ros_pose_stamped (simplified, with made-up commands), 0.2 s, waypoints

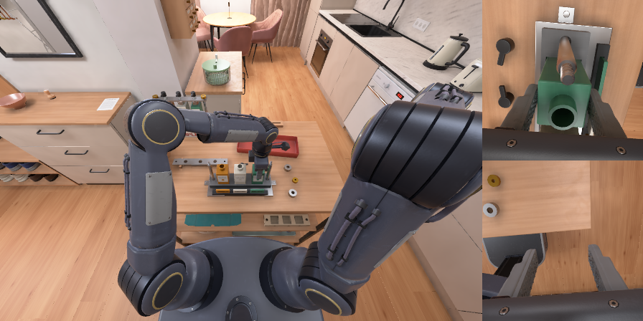R 351 -420 260, 0 0 -100, 0 -100 0, 56. L 429 -74 112, 0 0 -100, -100 0 0, 53. Base. Head 0 53. Camera 47 -1 683, 61 0 -80, 0 -100 0
right_pose: {position: {x: 0.3509, y: -0.4202, z: 0.2600}, orientation: {x: -1.000, y: -0.001, z: 0.001, w: 0.001}}
right_gripper: {position: 0.0557}
left_pose: {position: {x: 0.4292, y: -0.0744, z: 0.1121}, orientation: {x: 0.707, y: -0.707, z: -0.001, w: 0.000}}
left_gripper: {position: 0.0528}
base: {forward: 0.0000, left: 0.0000, turn_left: 0.000}
head: {pan: -0.001, tilt: 0.919}

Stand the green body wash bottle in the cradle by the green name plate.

right_pose: {position: {x: 0.3511, y: -0.4202, z: 0.2600}, orientation: {x: -1.000, y: -0.001, z: 0.001, w: 0.000}}
left_pose: {position: {x: 0.4291, y: -0.0739, z: 0.1122}, orientation: {x: 0.708, y: -0.707, z: 0.000, w: 0.000}}
left_gripper: {position: 0.0639}
head: {pan: 0.002, tilt: 0.918}
